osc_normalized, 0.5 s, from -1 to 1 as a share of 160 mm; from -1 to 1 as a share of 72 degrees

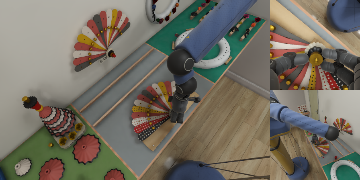R 475 -157 845, 0 -1 -100, -59 81 -1, 26, tips 0 -25 159, 15 23 160, -15 23 161. Base. Camera 377 166 1590, 40 -32 -86, -72 -69 -8

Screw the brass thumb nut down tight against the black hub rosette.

[0.002, 0.011, 0.004, -0.007, 0.003, 0.728, 0.67, 0.000, 0.000, 0.000, 0.000, 0.000, 0.000, 0.000, 0.000, 0.000, 0.000, 0.000, 0.000]
